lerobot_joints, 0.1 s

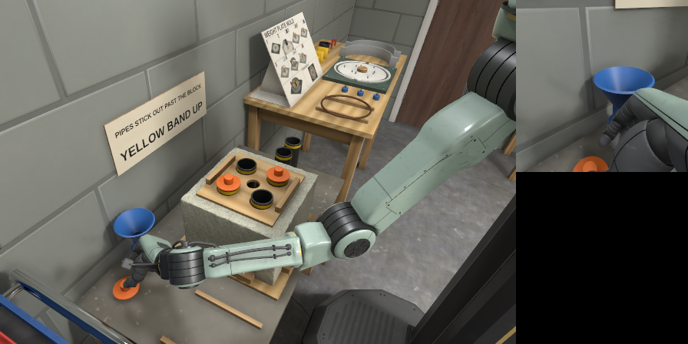R joints -42 31 62 -44 -66 116, 710 384 83, 48 36 -80, 61 -79 0, 22, tips 20 28 148, 20 85 150, 8 52 89, -13 48 80. Torso joints 528. Base. Camera 242 674 800, 33 -71 -62, -89 -46 6
{"j1.pos": -41.9, "j2.pos": 30.6, "j3.pos": 61.6, "j4.pos": -44.3, "j5.pos": -65.9, "j6.pos": 116.1, "grip.pos": 19, "thumb_x.pos": 19.7, "thumb_y.pos": 27.8, "thumb_z.pos": 148.5, "index_x.pos": 19.6, "index_y.pos": 85.1, "index_z.pos": 150.1, "middle_x.pos": 8.4, "middle_y.pos": 52.0, "middle_z.pos": 89.2, "ring_x.pos": -13.2, "ring_y.pos": 48.2, "ring_z.pos": 79.6, "t1.pos": 527.5, "forward.pos": 0.0, "left.pos": 0.0, "turn_left.pos": 0.0}

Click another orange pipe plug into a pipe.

{"j1.pos": -40.8, "j2.pos": 32.5, "j3.pos": 56.0, "j4.pos": -45.3, "j5.pos": -62.3, "j6.pos": 118.4, "grip.pos": 19, "thumb_x.pos": 19.6, "thumb_y.pos": 28.2, "thumb_z.pos": 148.5, "index_x.pos": 19.4, "index_y.pos": 84.3, "index_z.pos": 150.0, "middle_x.pos": 8.3, "middle_y.pos": 52.3, "middle_z.pos": 89.0, "ring_x.pos": -13.3, "ring_y.pos": 48.3, "ring_z.pos": 79.4, "t1.pos": 527.5, "forward.pos": -0.1, "left.pos": 0.0, "turn_left.pos": 0.0}
